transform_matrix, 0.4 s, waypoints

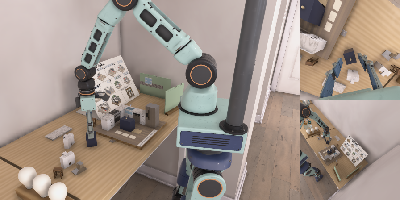R 497 -54 78, 1 1 -100, -39 92 0, 60. Base. Camera 92 839 662, 13 -90 -41, -99 -15 1
matrix: -0.919 -0.394 0.010 0.497 -0.394 0.919 0.008 -0.054 -0.012 0.003 -1.000 0.078; gripper: 0.060
base: 0.000 0.000 0.000

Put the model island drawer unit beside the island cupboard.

matrix: -0.919 -0.394 0.010 0.498 -0.394 0.919 0.007 -0.053 -0.012 0.003 -1.000 0.057
